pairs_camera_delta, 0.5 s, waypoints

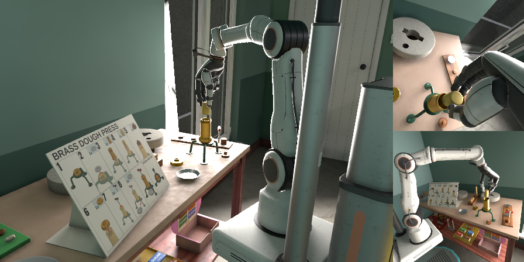R 43 -126 1382, 5 99 16, -38 -12 92, 28, tips 21 41 176, 33 90 178, 9 89 177, -14 59 84, -31 58 76. Base. Camera 548, 2 -95 -30

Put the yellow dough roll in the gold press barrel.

position x=+0 y=+19 z=+6 grip=-15 thumb thumb_x=+0 thumb_y=+4 thumb_z=-1 index index_x=-1 index_y=-4 index_z=-1 middle middle_x=+0 middle_y=-1 middle_z=+0 ring ring_x=+0 ring_y=+0 ring_z=+0 little little_x=+1 little_y=+0 little_z=+1 | base forward=+0 left=+0 turn_left=+0.0
